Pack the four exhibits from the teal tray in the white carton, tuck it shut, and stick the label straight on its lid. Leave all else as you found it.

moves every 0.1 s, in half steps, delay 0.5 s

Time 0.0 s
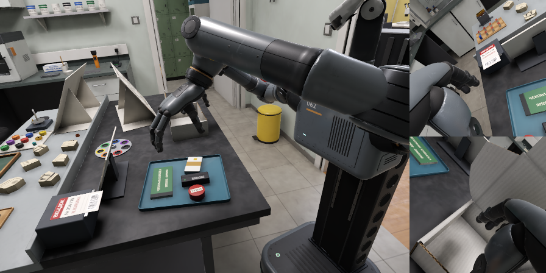C529 R482596491499600500409500459096t517487622i529606624m506607625r482607621e572600530 L480569377500600500590500543096t517513622i529394623m506393625r482393621e564535324

hold
L500500500502500499500
L501502504506498500500
L503506509515496501500
L506508517527494499500
L509506520538492499500e508516476
L513504525548488498500e513518470
L515498531558482496500e514526463
L518490532569478492500e517534458
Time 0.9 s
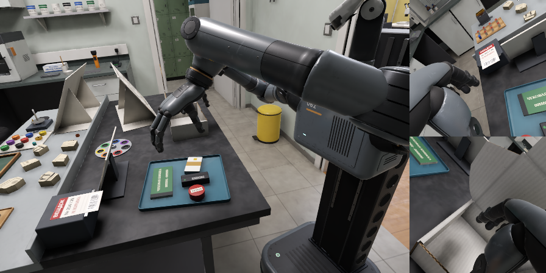C529 R482596491499600500409500459096t517487622i529606624m506607625r482607621e572600530 L480569378500600505590498544096t517513622i529394623m506393625r482393621e564536323

L519480529578472487500e522538454
L521466522587466482500e528542452
L521450512593462475500e533546450
L518438498599458469500e540548450
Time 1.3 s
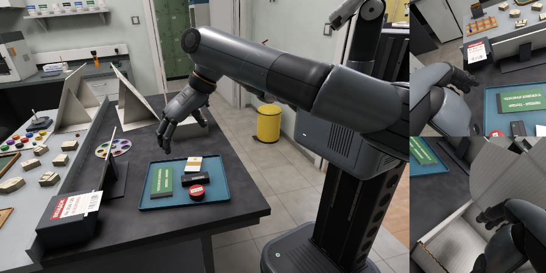C529 R482596491499600500409500459096t517487622i529606624m506607625r482607621e572600530 L483570385499592539585480549096t517513622i529394623m506393625r482393621e566540316

L514426480605454461500e548550449
L512420457610450452500e555548451
L509420435616450444500e564550452
L503424412620450438500e569548456
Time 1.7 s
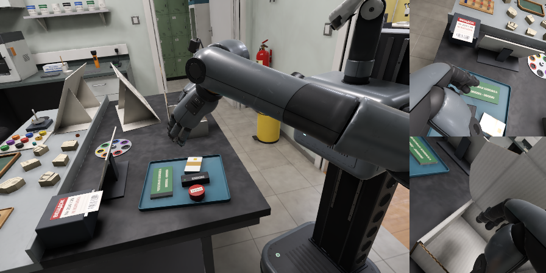C529 R482596491500600500409500459096t517487622i529606624m506607625r482607621e572600530 L487561392492551586568440542096t517513622i529394623m506393625r482393621e573549306

L500432392623452433500e575546461
L499442377624456431500e574538469
L499458367628458429500e578534474
L501474360633458432500e578530481
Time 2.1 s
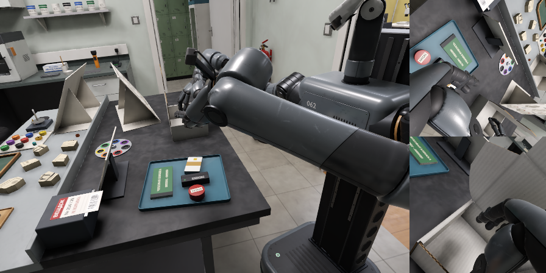C529 R482596491499600500409500458096t517487622i529606624m506607625r482607621e572600530 L488542385461481590531405493096t517513622i529394623m506393625r482393621e585559295

L503492359636458435500e579520485
L508510368630460441500
L514528385619462447500
L520542402610462452500
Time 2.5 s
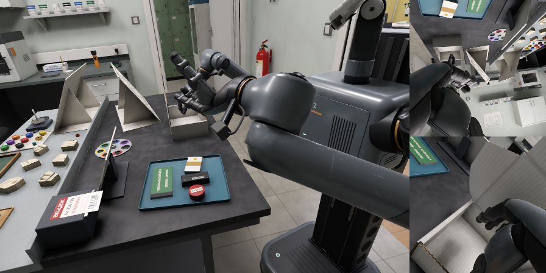C529 R482596491500600500409500458096t517487622i529606624m506607625r482607621e572600530 L487528357417454532502441419096t517513622i529394623m506393625r482393621e601567288

L526554419601460456500
L532564434590460460500
L537570449582460462500
L541574460574460463500e535494502
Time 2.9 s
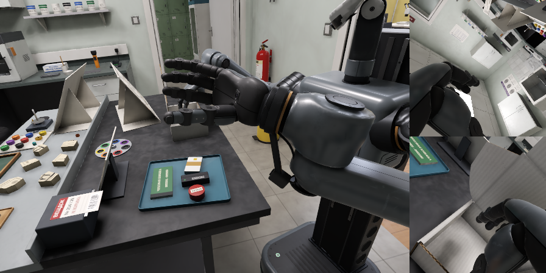C529 R482596491499600500409500458096t517487622i529606624m506607625r482607621e572599529 L488531327403497475523529407096t517513622i529394623m506393625r482393621e617570286

L547576471566460466500e529496504
L548576481556462467500e529488504
L548572487549464470500e525484506
L549566493541466473500e523488505
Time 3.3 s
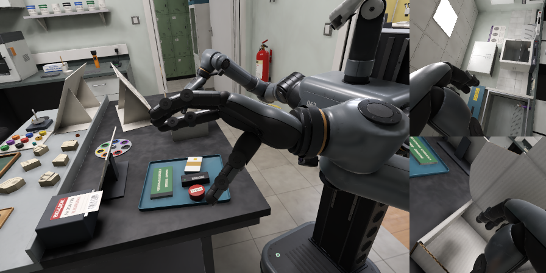C529 R482596491500600500409500459096t517487622i529606624m506607625r482607621e572599529 L495547311420549465560566456096t517513622i529394623m506393625r482393621e627569287

L547558496531470474500e516496503
L542548498524474479500e512490504
L536540500519478483500e508492504
L528528501514482486500
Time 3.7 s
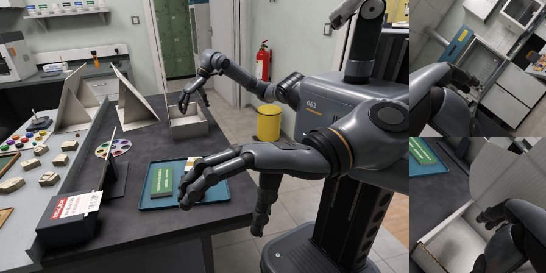C529 R482596491499600500409500459096t517487622i529606624m506607625r482607621e572600530 L506565307445580475581558506096t517513622i529394623m506393625r482393621e633567288

L520520502509488490500
L511510500504494494500
L504502501
hold
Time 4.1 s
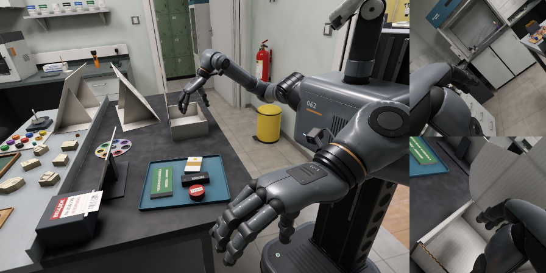C529 R482596491499600500409500459096t517487622i529606624m506607625r482607621e572599530 L516576306463592483585540533096t517513622i529394623m506393625r482393621e637566288

hold
R501494497
R503462480499500503500t500506502i499494501m500494500r501494500
R507426459498500505500t500511502i499489501m500488500r501488500
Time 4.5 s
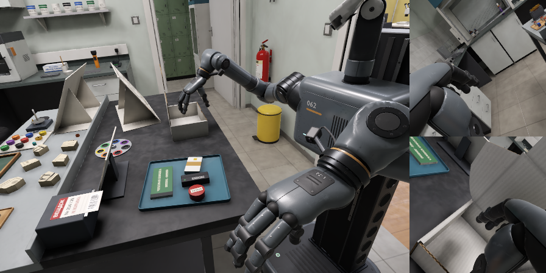C529 R482596491499600500409500459096t517487622i529606624m506607625r482607621e572599529 L519579307469594485585534540096t517513622i529394623m506393625r482393621e637565289

R510412450496500508500t500512501i499488501m500488500r501488500
R509412448496500508500t500505500i500495500m500495500r500496500
R504422446498500505500t500503500i500496500m500495500r500496500
R500432441496500506500i500499500m500499500r500497500
R495448432496500508500t500511501i500495501m500497500
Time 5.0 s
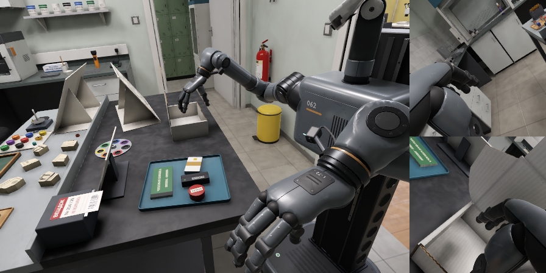C529 R483590488498600499409498459096t517490623i529602625m506603625r482603621e568597530 L519579307469594485585534540096t517513622i529394623m506393625r482393621e637565289

R489462421496498508500t500501500i500499500m500499500e470442498
R482476413496498508500t500507500i500495500m500497500
R477488406496500506500t500497499i500501499m500499500
R474494403496500506500t500503500i500499500m500498500
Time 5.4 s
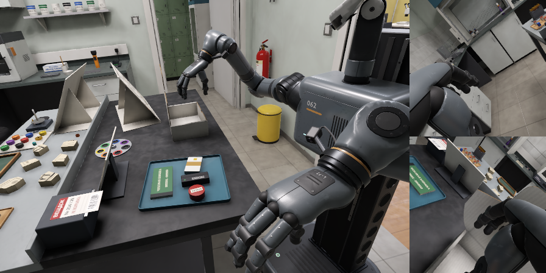C529 R484572476493600497409493459077t517499624i528592625m506594625r483594621e558587530 L519579307469594485585534540096t517513622i529394623m506393625r482393621e637565289

R474496403494500508500t500496500i500503500m500501500
R474496403494500508500
R477496411496500508500m500501500
R484498444
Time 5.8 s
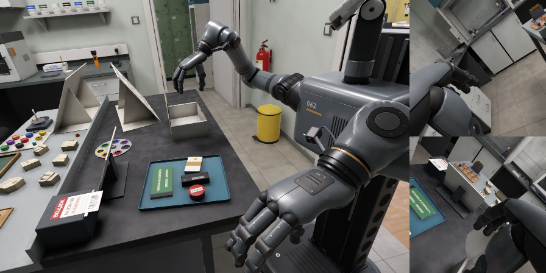C529 R481564458488599495410487458068t517506624i527589625m506591625r483592621e550573529 L519579307469594485585534540096t517513622i529394623m506393625r482393621e637565289

hold
hold
R501500504
R500500500498500501500
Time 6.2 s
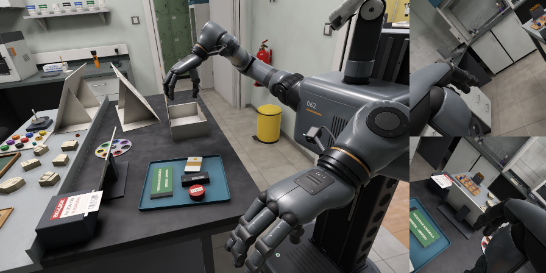C529 R475563437483598493411481459072t517503624i528591625m506592625r483592621e544555523 L519579307469594485585534540096t517513622i529394623m506393625r482393621e637565289

B500500505
B500500515
L500500500 B500500527
R501498497 L501500497 B500500537
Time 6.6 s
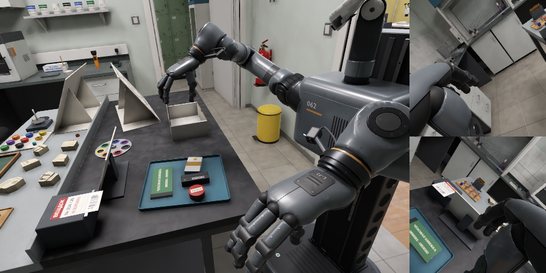C529 R474563432482598492411480459073t517502624i528591625m506592625r483592621e544553522 L519579307469594485585534540096t517513622i529394623m506393625r482393621e637565289

B500500546
B500500554
L502500499 B500500561
R500500500 B500500567
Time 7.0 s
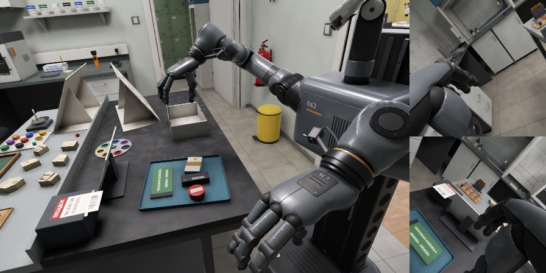C529 R473563428482598491412479457073t517502624i528591625m506592625r483592621e540553520 L522579304469594484584534542096t517513622i529394623m506393625r482393621e642565290

B500500572
R501500497 L502500499 B500500576
B500500579
B500500580
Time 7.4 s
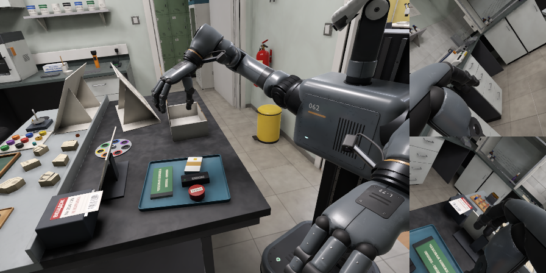C529 R474563407483598488420479444073t517502624i528591625m506592625r483592621e525553506 L539579291472594480577534554096t517513622i529394623m506393625r482393621e662565296

R501500502500498500500 B500500580
B500500578
B500500575
B500500570
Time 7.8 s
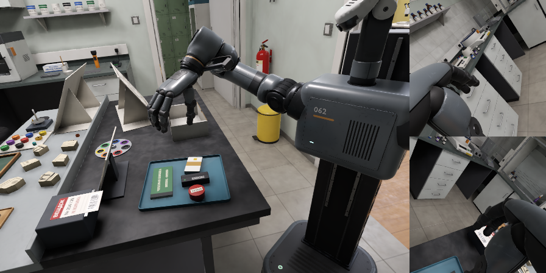C529 R479563376486598485434479428073t517502624i528591625m506592625r483592621e507553484 L569579278477594475563534569096t517513622i529394623m506393625r482393621e689565309

B500500563
B500500556
B500500548
L498500501 B500500539
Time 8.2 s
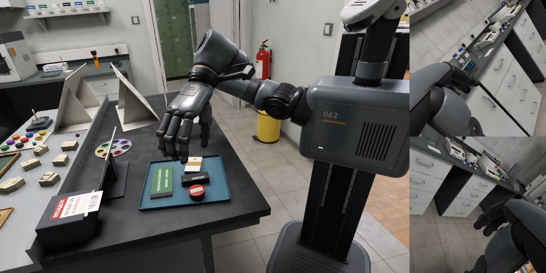C529 R493563345490598482454479414073t517502624i528591625m506592625r483592621e495553456 L604579271484594470545534582096t517513622i529394623m506393625r482393621e712565330

B500500529
R498500501500502500500 L498500501 B500500519
R497500503 B500500509
R497500503 L496500501 B496500502
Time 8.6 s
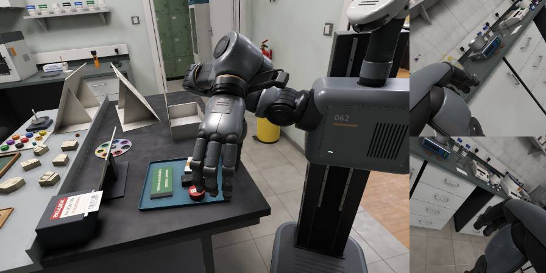C529 R509563323494598480471479407073t517502624i528591625m506592625r483592621e490553434 L632579271489594467529534589096t517513622i529394623m506393625r482393621e726565348

B486500499
B473500499
L503494508 B461500499
B451500499
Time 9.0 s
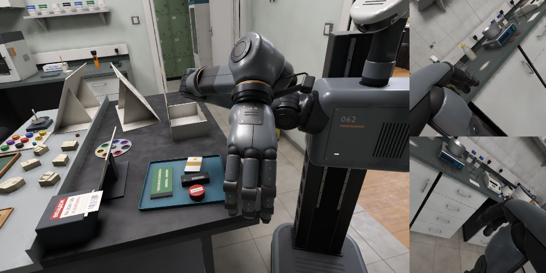C529 R517563315495598480477480405073t517502624i528591625m506592625r483592621e489553426 L643579273492594466521535591096t517513622i529394623m506393625r482393621e731565355

B444500499
B440500499
B438500499
B438500499
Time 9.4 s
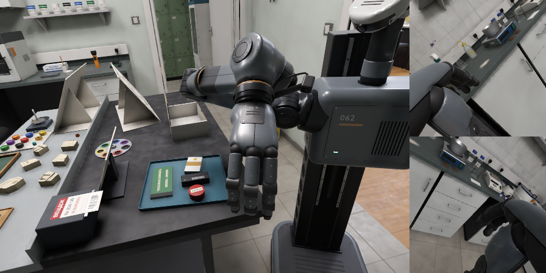C529 R518563322495598481477480405073t517502624i528591625m506592625r483592621e491553437 L644580280492594467522534592096t517513622i529394623m506393625r482393621e733565365

B442500499
B448500499
B456500499
B467500500
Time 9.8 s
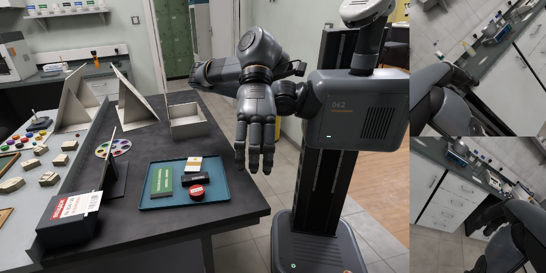C529 R524563348495598480477480405073t517502624i528591625m506592625r483592621e497553462 L650579305492594467522534591096t517513622i529394623m506393625r482393621e738565390

B480500500
B492500500
B499500496
B501500490
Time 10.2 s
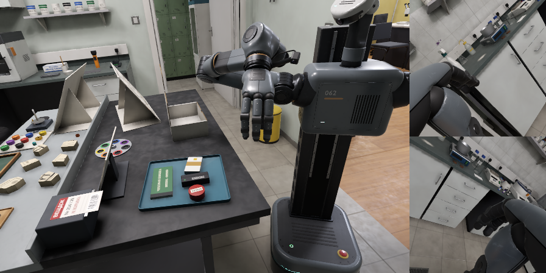C529 R530562373495598480477479405073t517502624i528591625m506592625r483592621e503553485 L656579329492594466522535591096t517513622i529394623m506393625r482393621e744565412

B500500481
B500500472
R499498504 B500500465
R498500501 L497500499 B500500458
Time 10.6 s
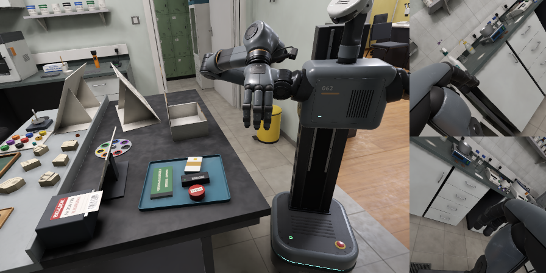C529 R531563380495598480477479405073t517502624i528591625m506592625r483592621e504554491 L657579337492594466522535591096t517513622i529394623m506393625r482393621e745565417

B500500453
L498500501 B500500446
R499500503 B500500441
R499500503 B500500436
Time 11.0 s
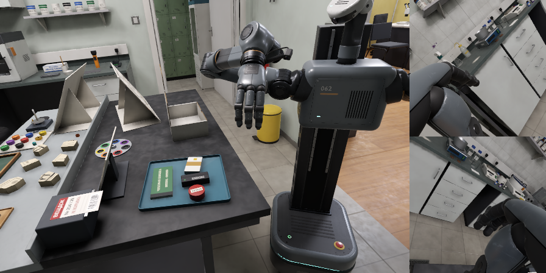C529 R525563386494598480471479407073t517502624i528591625m506592625r483592621e505553500 L648579335490594467528535590096t517513622i529394623m506393625r482393621e740565408

B500500431
B500500427
B500500423
L498498501 B500500420
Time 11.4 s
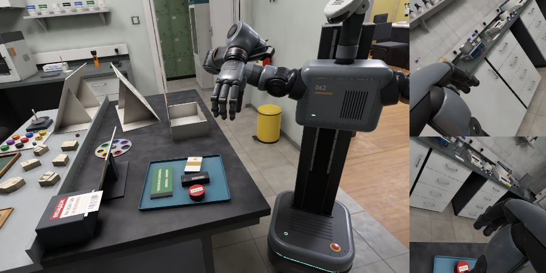C529 R512563403491598482457480412073t517502624i528591625m506592625r483592621e510554520 L625579334485594469541534584096t517513622i529394623m506393625r482393621e726565392

R499498503 B500500418
L500500500500502500500 B500500417
R501500502 B500500416
L503500501500500500500 B500500417
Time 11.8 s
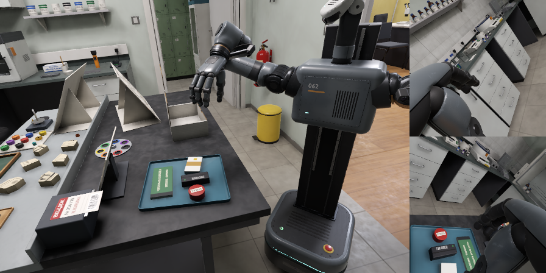C529 R498563430487598484439480423073t517502624i528591625m506592625r483592621e521554546 L594579338479594473558534574096t517513622i529394623m506393625r482393621e705565373

B500500417
B500500419
B500500421
L500498500 B500500425
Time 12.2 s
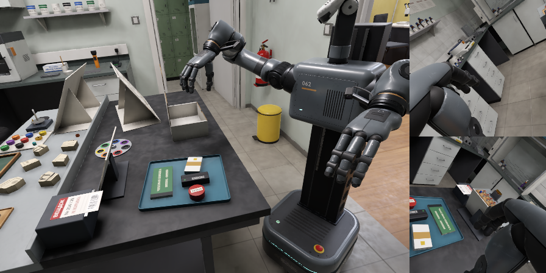C529 R489563464484598487422480440073t517502624i528591625m506592625r483592621e541554571 L560579352473594479575534557096t517513622i529394623m506393625r482393621e675566358

B500500428
B500500433
B500500438
R499498498 B500500444
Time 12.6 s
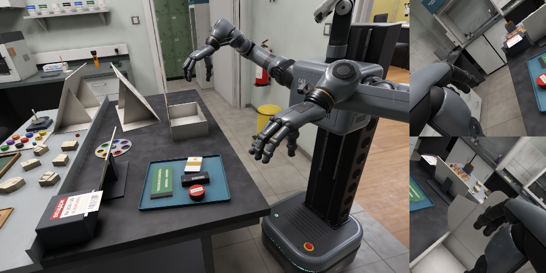C529 R490563500481598492410480461073t517502624i528591625m506592625r483592621e566554590 L530579373469594487587534537096t517513622i529394623m506393625r482393621e644565351

B500500450
R501500497 L501500497 B500500456
B500500463
R499500498 B500500470
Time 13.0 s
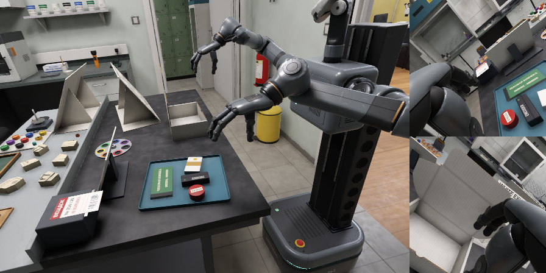C529 R497563530480598496404480482073t517502624i528591625m506592625r483592621e589554601 L510579397466594494592534517096t517513622i529394623m506393625r482393621e617565351

B500500477
B500500485
R499500498 L501500497 B500500493
hold
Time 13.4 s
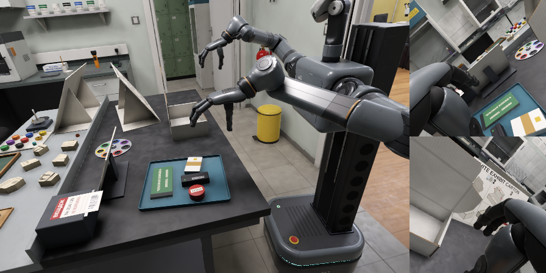C529 R506563549480598499402479496073t517502624i528591625m506592625r483592621e606554606 L498579416466594499594534503096t517513622i529394623m506393625r482393621e599565354

hold
hold
hold
hold
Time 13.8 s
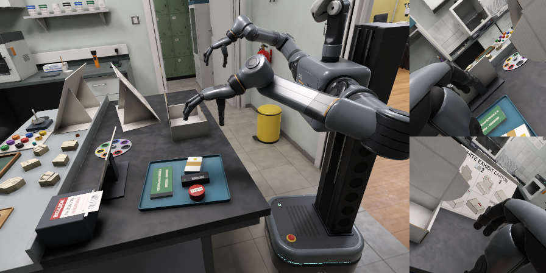C529 R510563556479598500402479502073t517502624i528591625m506592625r483592621e613554607 L495579424466594501594534498096t517513622i529394623m506393625r482393621e593565356

Lr500502501
Lr502525501
Lr505555485
Lr504559459
Lr502537450
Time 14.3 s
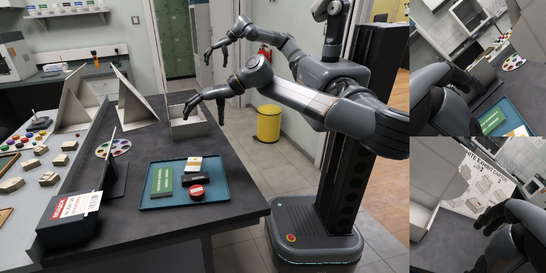C529 R510563556480598500402480502073t517502624i528591625m506592625r483592621e613554607 L495579424466594501594534498096t517513622i529394623m506393625r482393621e593565356

Lr500513465
hold
Lr500501494
L492504496499500498500t500497501i500503501m500503500r500500496
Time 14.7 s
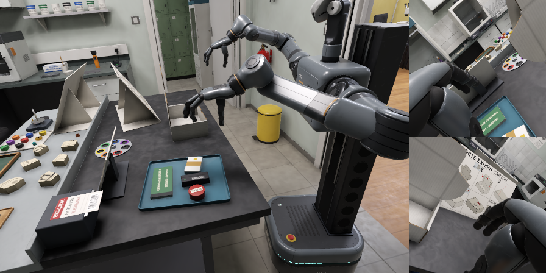C529 R510563556480598500402480502073t517502624i528591625m506592625r483592621e612553607 L495579424466594501594534498096t517513622i529394623m506393625r487448605e593565356

L465522480501496491500t500492502i499508501m500509500
L441542466501492485500t500488502i499511501m500512500
L428552460500492483500t500492501i499505500m500510500
L428552458500492483500t500496500i500504500m500505500
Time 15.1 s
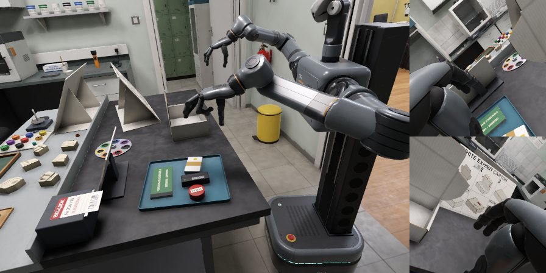C529 R510563556480598500402479502073t517502624i528591625m506592625r483592621e612553607 L495579424466594501594534498096t517513622i529394623m506393625r487460570e593565356

L430550457500492483500t500497500i500503500m500502500
L431550456500492483500t500495501i500504501m500503500r500500499
L431550456500490483500t500499500i500501500m500501500
L430552457502490482500t500496500i500502500m500503500
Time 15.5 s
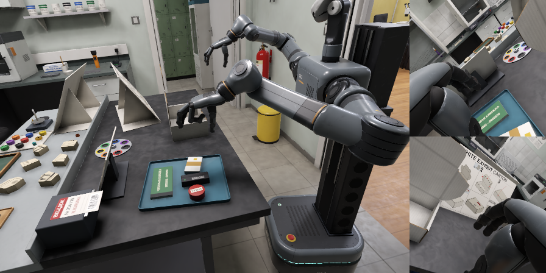C529 R510563556479598500402479502073t517502624i528591625m506592625r483592621e613554607 L484587418475597500597525502081t517502624i528404625m506405625r487460567e585571357

L430552457502492482500t500490500i500505500m500505500r500500497
L438546463501494485500t500501499i500499500m500499500r500500501
L462526477499496492500r500500501
hold
